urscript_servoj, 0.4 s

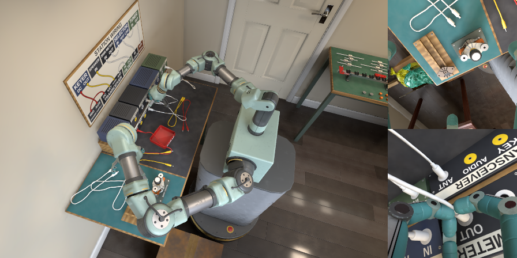R joints 91 42 -92 103 89 -88 63, 615 -214 121, 50 0 -86, 77 46 45, 4, tips 0 -6 133, 15 2 132, -10 1 131. L joints 120 49 -93 98 -118 135 -89, 458 281 310, 0 0 -100, 0 -100 0, 142, tips 0 82 147, 71 -41 147, -71 -41 147. Torso joints 266. Base. Camera 152 599 1190, 12 -55 -83, -95 -29 5
servoj([1.5961, 0.7403, -1.6130, 1.7963, 1.5602, -1.5396, 1.1059]) # right
rq_move(248) # right
set_thumb([0.000, -0.006, 0.133]) # right
set_index([0.015, 0.002, 0.132]) # right
set_middle([-0.010, 0.001, 0.131]) # right
servoj([2.0882, 0.8511, -1.6172, 1.7055, -2.0602, 2.3615, -1.5483]) # left
rq_move(0) # left
set_thumb([0.000, 0.082, 0.147]) # left
set_index([0.071, -0.041, 0.147]) # left
set_middle([-0.071, -0.041, 0.147]) # left
set_torso([0.266])
set_base([0.000, 0.000, 0.0000])

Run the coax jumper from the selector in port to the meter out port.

servoj([1.6130, 0.7488, -1.6146, 1.8267, 1.5733, -1.5564, 1.1297]) # right
rq_move(203) # right
set_thumb([0.000, -0.021, 0.132]) # right
set_index([0.018, 0.011, 0.132]) # right
set_middle([-0.021, 0.013, 0.133]) # right
servoj([2.0893, 0.8525, -1.6161, 1.7092, -2.0599, 2.3624, -1.5463]) # left
set_base([0.000, 0.000, -0.0001])
